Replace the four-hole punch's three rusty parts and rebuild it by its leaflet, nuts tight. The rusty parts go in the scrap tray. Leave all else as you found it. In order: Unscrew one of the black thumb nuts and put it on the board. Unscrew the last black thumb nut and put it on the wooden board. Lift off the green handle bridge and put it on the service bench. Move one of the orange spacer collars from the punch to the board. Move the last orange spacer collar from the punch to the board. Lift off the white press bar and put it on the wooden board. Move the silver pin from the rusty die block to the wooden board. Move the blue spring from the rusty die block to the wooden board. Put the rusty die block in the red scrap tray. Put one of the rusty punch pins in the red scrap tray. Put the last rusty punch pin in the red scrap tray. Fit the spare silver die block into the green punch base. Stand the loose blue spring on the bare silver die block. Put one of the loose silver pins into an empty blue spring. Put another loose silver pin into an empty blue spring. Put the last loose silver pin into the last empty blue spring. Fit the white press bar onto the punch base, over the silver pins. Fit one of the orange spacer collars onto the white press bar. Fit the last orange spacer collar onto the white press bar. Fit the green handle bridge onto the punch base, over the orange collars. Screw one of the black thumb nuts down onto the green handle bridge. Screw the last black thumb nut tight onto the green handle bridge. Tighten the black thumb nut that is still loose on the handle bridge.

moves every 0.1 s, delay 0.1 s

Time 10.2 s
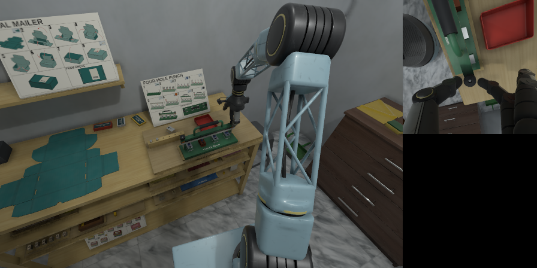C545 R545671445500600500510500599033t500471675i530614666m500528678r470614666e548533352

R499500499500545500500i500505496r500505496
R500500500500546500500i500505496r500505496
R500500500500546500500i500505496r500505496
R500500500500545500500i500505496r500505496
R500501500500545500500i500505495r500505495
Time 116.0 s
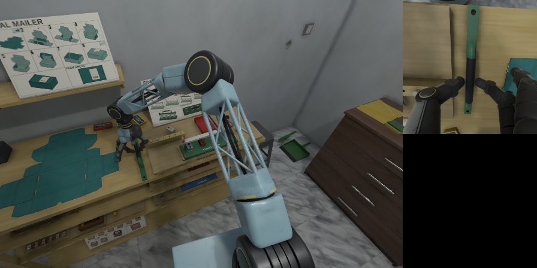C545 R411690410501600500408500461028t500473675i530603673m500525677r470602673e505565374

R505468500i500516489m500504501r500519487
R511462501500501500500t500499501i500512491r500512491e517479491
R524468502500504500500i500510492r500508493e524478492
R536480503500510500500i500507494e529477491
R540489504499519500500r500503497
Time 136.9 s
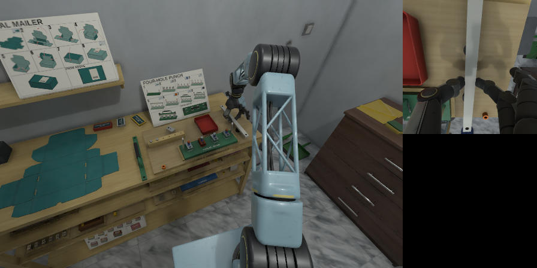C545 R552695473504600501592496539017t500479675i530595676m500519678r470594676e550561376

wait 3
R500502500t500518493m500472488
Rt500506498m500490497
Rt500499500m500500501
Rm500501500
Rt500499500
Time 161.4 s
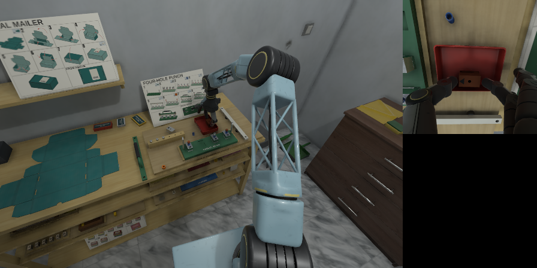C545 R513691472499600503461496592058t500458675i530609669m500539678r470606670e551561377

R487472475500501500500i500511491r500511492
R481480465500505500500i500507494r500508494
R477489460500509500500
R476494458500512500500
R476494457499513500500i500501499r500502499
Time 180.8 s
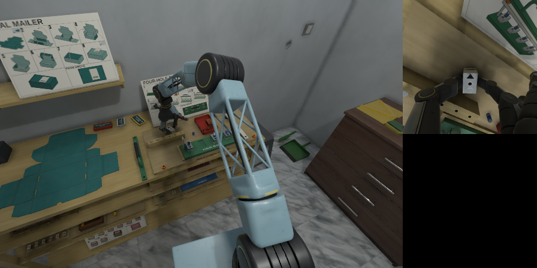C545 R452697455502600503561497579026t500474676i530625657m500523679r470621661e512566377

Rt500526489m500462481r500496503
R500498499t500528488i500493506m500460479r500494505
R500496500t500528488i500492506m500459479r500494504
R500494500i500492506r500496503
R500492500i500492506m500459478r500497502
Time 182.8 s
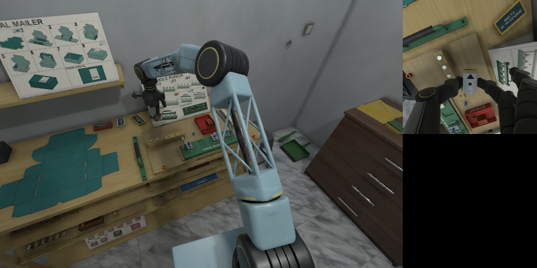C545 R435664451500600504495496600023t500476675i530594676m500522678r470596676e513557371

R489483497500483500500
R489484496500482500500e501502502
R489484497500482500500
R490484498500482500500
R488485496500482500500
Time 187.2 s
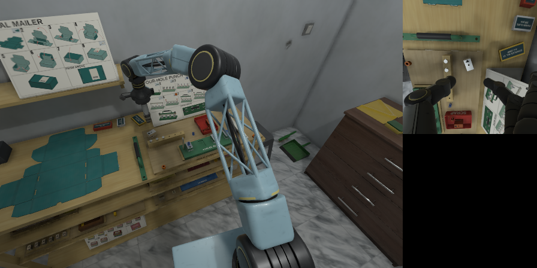C545 R424661448499600504470496595061t500457676i530625657m500541678r470624657e507560371

R500500500500518500500e497499499
R500500500500517500500
R501500500500517500500
R500500500500518500500
R499500500500518500500
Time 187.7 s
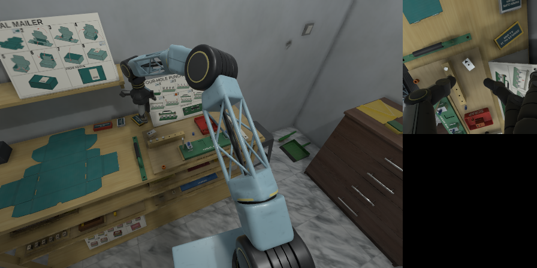C545 R424661448500600504504496600061t500457676i530625657m500541678r470624657e505559370

R500500500500517500500
R500500500500517500500
R500500500500518500500
R500500500500518500500
R500500500500517500500
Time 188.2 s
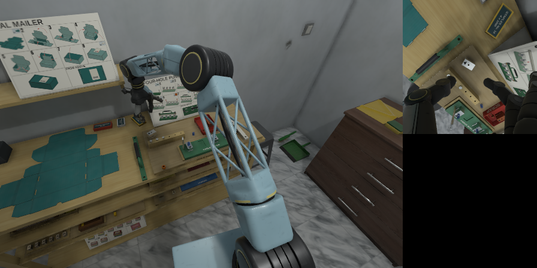C545 R424662448502600503538496592061t500457676i530625657m500541678r470624657e501558368

R500500500500517500500
R500500500500518500500
R500500500500518500500e497501499
R501505500500516500500
R500514500500513500500
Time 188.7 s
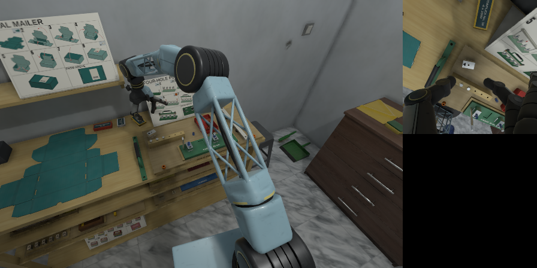C545 R424662448502600503567496574062t500456676i530625657m500541678r470624657e499558367

R499530500500507500500
R500545500
R501551500
R500548499
R500536499e498516509
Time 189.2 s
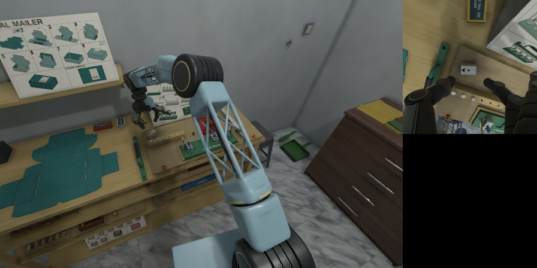C545 R424682448503600502573496568062t500456676i530625657m500541678r470624657e495567371

R500524500
R501511501
hold
hold
hold
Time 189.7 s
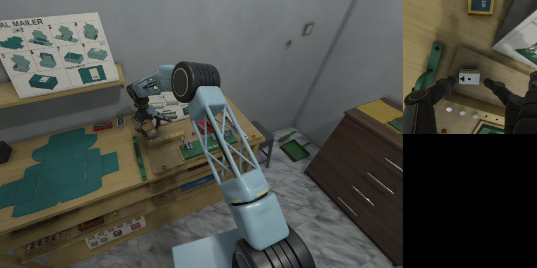C545 R424691448503600503573496568062t500456676i530625657m500541678r470624657e494570373

hold
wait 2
R501507499t500503500m500496500
R501513499t500505500m500495500
R500515499m500495500
R500511499t500505500m500495500
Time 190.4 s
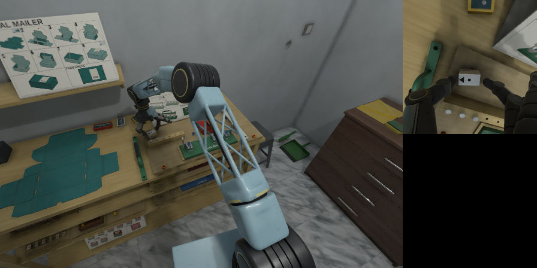C545 R424695448503600503573496568056t500459676i530625657m500538678r470624657e494572373

R500506499500501501500t500505500m500495500
R500502500t500505500m500495500
R501500500500500500500t500505500m500495500
Rt500505499i500499501m500492498
Rt500515496i500494505m500476493r500494505
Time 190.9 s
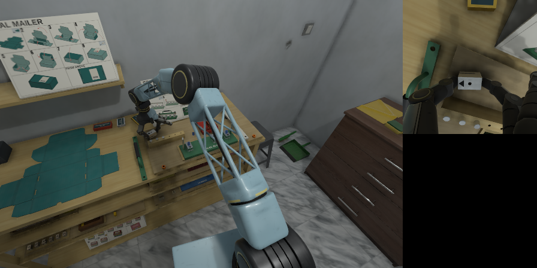C545 R424697448502600502573497568047t500464676i530625657m500534679r470624657e494572374

Rt500526491i500493506m500461484r500493506
R500498500t500529489i500493506m500458481r500493506
R500497500t500530489i500492506m500457481r500492506
R500494500i500492506r500492506
R500492500t500529490i500492506r500492506
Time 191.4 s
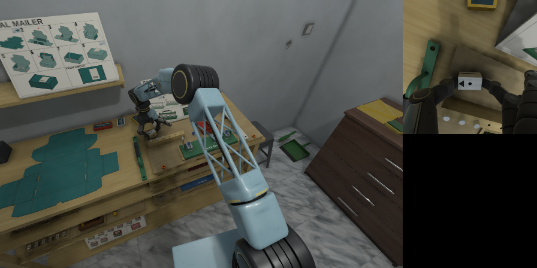C545 R424697447502600502573497568043t500466675i530615665m500532678r470615664e494572373

R502485499i500492505r500492505
R507477498i500492505r500492505
R520473495500497500500i500493504r500492505
R533475491500493500500i500493504r500492505
R540480489501488500500e536468492
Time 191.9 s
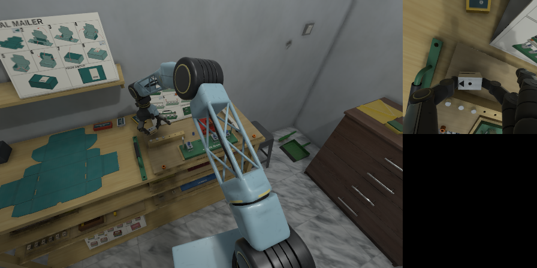C545 R430687446502600503571496570043t500466675i530604672m500532678r470604672e501561370

R541484489501484500500i500495502r500497501e538471493
R540487489501482501500
R540487489501481501500i500497501r500499500
R541487489501481500500i500496502r500497501
R540487489500481500500
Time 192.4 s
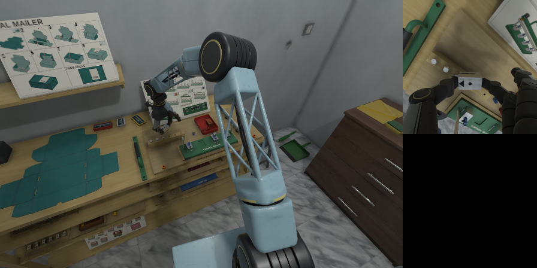C545 R452679440500600506545495589043t500466675i530598675m500532678r470599675e521546364

R540487489500482501500r500496502
R541487489501482501500
R541486489501482501500e540485487
R540487489500481501500
R541487490500481501500
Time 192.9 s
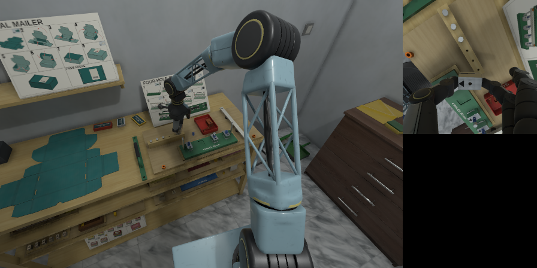C545 R474673434495600508511493599043t500466675i530594677m500532678r470595677e542536356

R540487489500482501500
R540487489500482501500
R540491490500482501500
R535504492500482501500e536502495
R527520493499483501500
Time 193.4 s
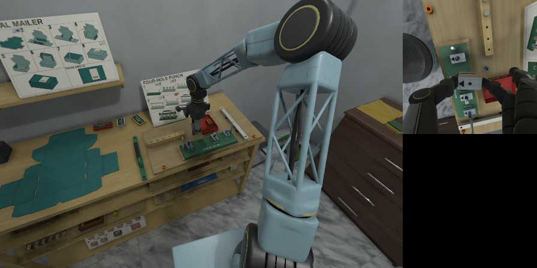C545 R495667428491599507476491597043t500466675i530594677m500532678r470594677e561532349

R516536497499488501500
R505544499
R499538499500499500500
R499525499
R500511500
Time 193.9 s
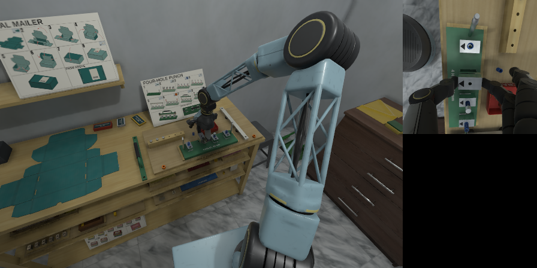C545 R501687426489599504461492592043t500466675i530594677m500532678r470594677e565541358

hold
R500499500
hold
hold
hold
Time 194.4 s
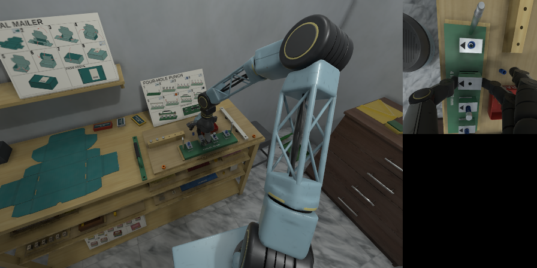C545 R501688426489599504462492592043t500466675i530594677m500532678r470594677e564541358

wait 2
R500500500
R501502500500500501500
R501504500
R501504501499500501500
R501503501499500501500
R502503501500500501500
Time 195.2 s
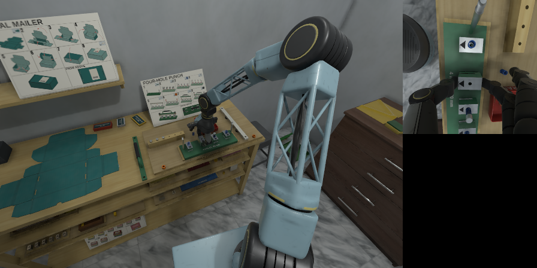C545 R501690426487599503462492592043t500466675i530594677m500532678r470594677e566543360

R501504500500500501500
R500504499
R501503499
R504501499
R504500499
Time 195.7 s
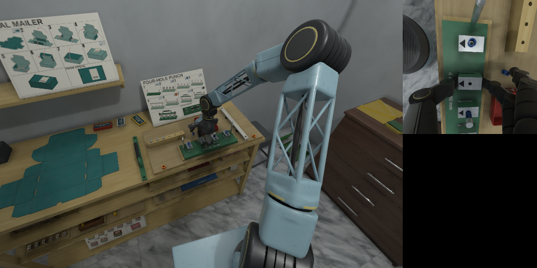C545 R502693426486599503462492592043t500466675i530594677m500532678r470594677e567544360

hold
R500501499500500499500e500502502
R499502500499500496500
R498503500499500494500
R497503500499500493500
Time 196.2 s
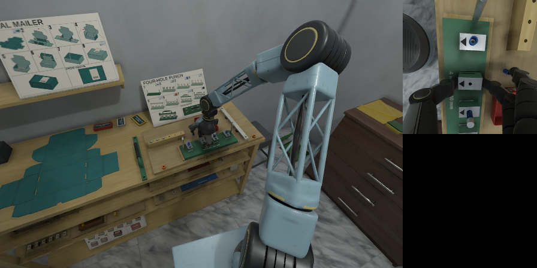C545 R502693426490599503462494592043t500466675i530594677m500532678r470594677e563545362

R498501500500500494500
R498501500
hold
hold
R499502500t500515496m500476493
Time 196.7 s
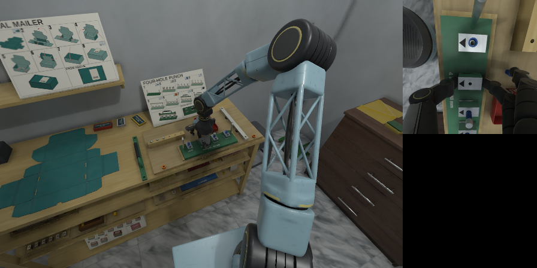C545 R502694426497600502461497592043t500466675i530594677m500532678r470595677e559544362

Rt500501500m500499500
Rt500499500m500501500
Rt500499500
Rt500499500
Rt500498500m500499500
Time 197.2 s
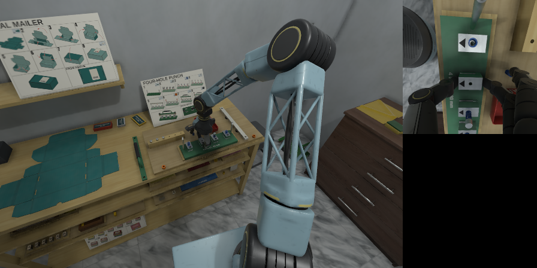C545 R501694426497600502461497592047t500465675i530594677m500535678r470595677e558544362

R500497500t500494500i500502499m500504499r500502499
R500490500t500492501i500516491m500506500r500515492
R500480500t500493501i500517491r500520489
R499473501t500497500i500517490m500503500r500519488
R494469510i500516489m500501500r500514490
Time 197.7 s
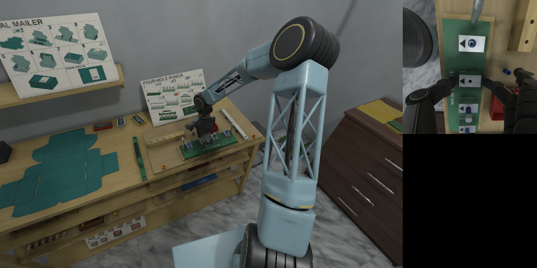C545 R501688426496600503461496592059t500458676i530609669m500540678r470610669e559540358

R488471520t500501500i500513490m500499500r500510491
R482489531i500510492r500511490e493515516
R477510539500499499500r500509492e487529530
R477524540501499499500i500503497r500507494e481534533
R479528533502500499500r500503497e480531528
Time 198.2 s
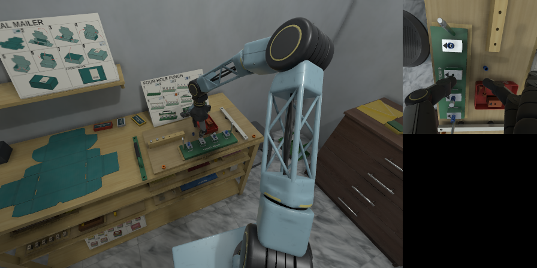C545 R493682441497600502461497592058t500458676i530623658m500539678r470620661e554549367

R488525519502500499500r500505496
R495521508i500503497
R499512502
R500504500r500504496
hold
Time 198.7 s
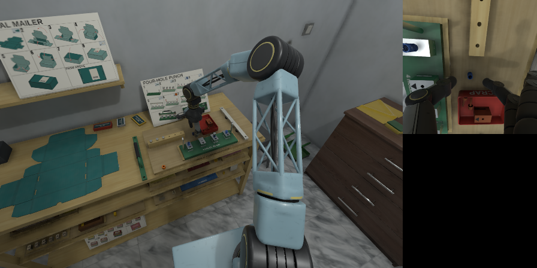C545 R488693449498600503461496592058t500458676i530622659m500539678r470623659e550556374

R500500500
Rr500504496
Rr500503497
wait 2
R500501500t500503500i500503498m500496500
R499503500t500505500m500495500
R499504500m500495500
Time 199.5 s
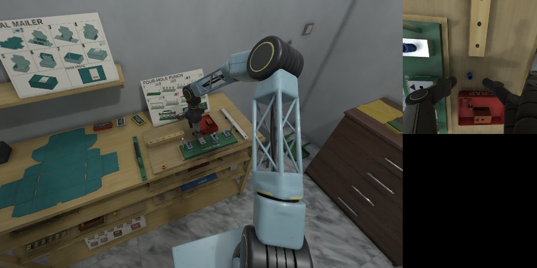C545 R488693449498600504461496592053t500460676i530623658m500537678r470621660e549556374

R499504500t500505500m500495500
R500504500t500505500m500495500
R500504500t500505500m500495500
R500504500t500505500m500495500
R500503500t500505500m500495500
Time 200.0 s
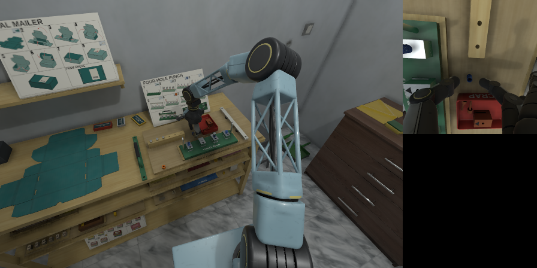C545 R488696449498600504461496592040t500467676i530625657m500530678r470621660e549558375

R500503500t500505500m500495500
R500503500t500505500m500495500
R500504500t500505500m500495500
R500504500t500505500m500495500
R500503499t500505500m500495500
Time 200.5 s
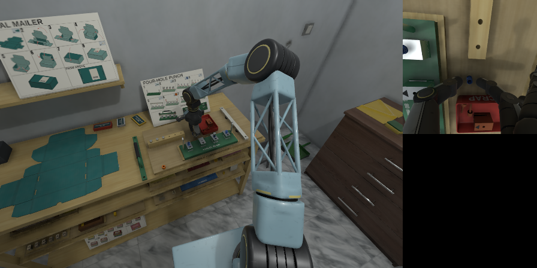C545 R488698449498600504461496592026t500473676i530625657m500522678r470621660e548559375

R500503499t500505500m500495500
Rt500505500m500495500
Rt500505500m500495500
Rt500505500m500495500
Rt500505500m500495500
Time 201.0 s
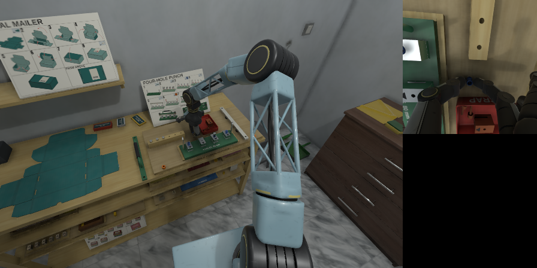C545 R488699449498600504461496592012t500480676i530625657m500516678r470621660e548559376

Rt500501500m500499500
Rt500502499i500499501m500495498r500503497
R500498500t500505498i500494505m500490496r500499500
R500495500t500507497i500493506m500488495r500495504
R500489500i500492506r500493505
